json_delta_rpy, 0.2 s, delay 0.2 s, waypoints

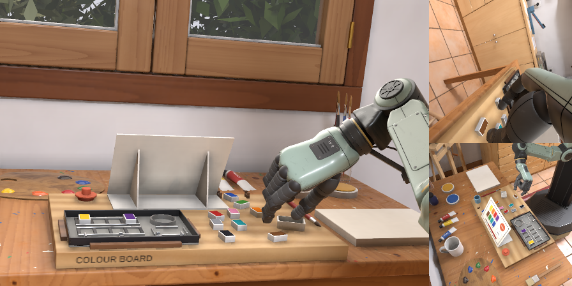R 507 -97 84, 54 -6 -84, 12 99 1, 25, tips 19 26 149, 19 87 151, 8 52 90, -14 48 79. Base. Camera -205 643 397, 76 -62 -20, -61 -79 9

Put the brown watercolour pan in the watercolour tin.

{"arm": {"position": {"x": -6.7, "y": -7.1, "z": -0.3}, "rotation": {"roll": -0.2, "pitch": 0.5, "yaw": 0.0}, "thumb": {"thumb_x": 0.1, "thumb_y": -0.1, "thumb_z": 0.0}, "index": {"index_x": -0.2, "index_y": -0.5, "index_z": 0.0}, "middle": {"middle_x": -0.1, "middle_y": 0.4, "middle_z": -0.5}, "ring": {"ring_x": 0.0, "ring_y": 0.0, "ring_z": 0.1}}, "base": {"forward": -0.7, "left": -0.3, "turn_left": 0.0}}
